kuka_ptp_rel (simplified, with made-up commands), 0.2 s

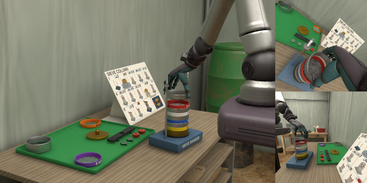R joints 36 21 -4 124 -97 -18 74, 426 -215 224, -1 0 -100, 98 -18 -1, 96, tips 16 -10 124, 21 101 125, 3 101 125, -12 96 122, -28 93 108. Torso joints 775. Base. Camera -113 1058 551, 48 -84 -23, -87 -50 0

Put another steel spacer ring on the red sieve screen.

PTP_REL {A1 0.95, A2 0.97, A3 1.19, A4 -0.06, A5 2.90, A6 0.50, A7 -3.13}
GRIP(82.2)
SET_thumb({thumb_x -1.1, thumb_y 0.3, thumb_z 1.1})
